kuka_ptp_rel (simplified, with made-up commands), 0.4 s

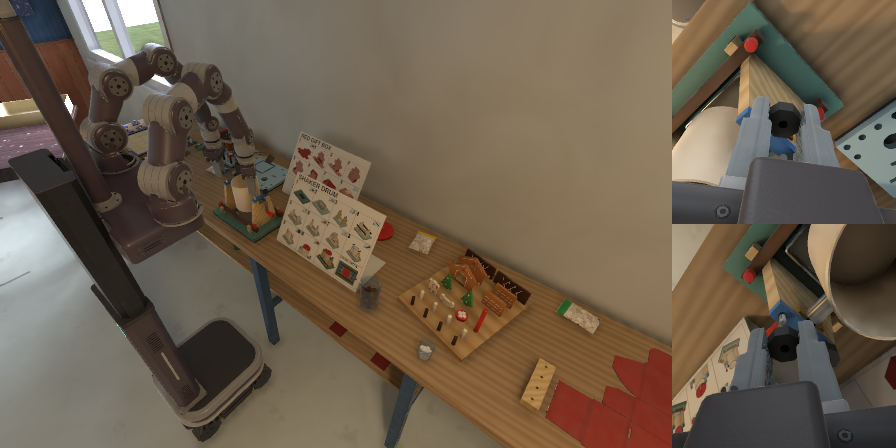R joints -24 30 36 90 0 25 -117, 409 -34 214, -1 0 -100, 62 78 -1, 22. L joints 0 29 38 95 -1 18 127, 413 192 196, -1 1 -100, 81 59 0, 22. Torso joints 926. Base. Camera -217 -1008 993, 57 49 -65, 65 -76 0

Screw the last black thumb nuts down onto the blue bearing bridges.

R: PTP_REL {A1 -0.51, A2 1.77, A3 1.41, A4 -0.30, A5 0.74, A6 -3.01, A7 -13.72}
R: GRIP(0.2)
L: PTP_REL {A1 -5.29, A2 -2.55, A3 0.82, A4 2.59, A5 -0.34, A6 -0.88, A7 32.55}
L: GRIP(0.0)
